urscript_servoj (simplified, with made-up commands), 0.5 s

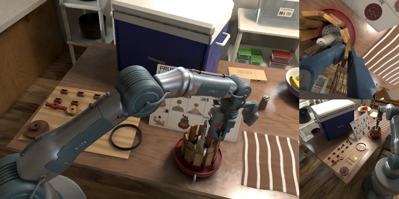R joints 60 54 59 0 67 111, 383 -621 913, 0 0 -100, 15 -99 0, 13. Torso joints 143. Base. Camera -298 -365 1706, 74 4 -67, 7 -100 2
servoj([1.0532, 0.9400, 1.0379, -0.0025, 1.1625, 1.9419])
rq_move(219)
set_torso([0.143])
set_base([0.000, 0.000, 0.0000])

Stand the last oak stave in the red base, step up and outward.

servoj([1.0524, 0.9442, 1.0396, -0.0020, 1.1555, 1.9424])
rq_move(255)
set_base([0.000, 0.000, 0.0001])
